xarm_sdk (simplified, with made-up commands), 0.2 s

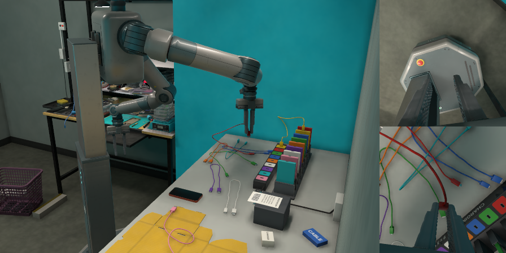R 636 -184 967, -4 -13 -99, 96 -28 -1, 16. L 85 328 736, -4 -23 -97, 99 -16 0, 40. Base. Camera -315 -1580 1605, 38 86 -35, 91 -41 0
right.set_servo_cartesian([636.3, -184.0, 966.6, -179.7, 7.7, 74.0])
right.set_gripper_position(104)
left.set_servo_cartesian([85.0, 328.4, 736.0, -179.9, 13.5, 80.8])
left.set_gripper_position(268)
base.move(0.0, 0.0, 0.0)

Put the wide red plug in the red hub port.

right.set_servo_cartesian([676.3, -165.6, 960.7, -180.2, -9.9, 58.1])
right.set_gripper_position(0)
left.set_servo_cartesian([85.0, 328.6, 735.8, -179.9, 13.6, 80.8])
base.move(0.1, 0.0, 0.0)
